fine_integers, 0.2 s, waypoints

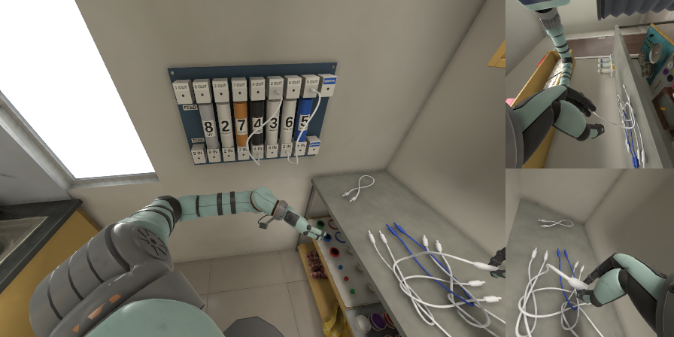R 549 -251 1090, 1 10 -100, 100 2 1, 5, tips 13 26 104, 13 48 105, 6 38 52. L 427 103 1028, 57 -60 -57, 39 80 -45, 25, tips 13 -20 104, 18 -59 105, 4 -58 105. Base. Head 40 36. Camera 74 56 1509, 60 52 -61, 64 -77 -2
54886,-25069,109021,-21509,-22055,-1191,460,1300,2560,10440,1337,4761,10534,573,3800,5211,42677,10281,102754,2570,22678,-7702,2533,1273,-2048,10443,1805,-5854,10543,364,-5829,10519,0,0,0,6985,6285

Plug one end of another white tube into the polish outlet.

56778,-23610,110958,-20962,-22657,-1146,0,1475,3845,10050,1534,3517,10036,571,3802,5201,42647,10259,102765,2568,22672,-7718,2575,1293,-1951,10441,1809,-5831,10538,367,-5815,10515,1,7,1,6985,6314
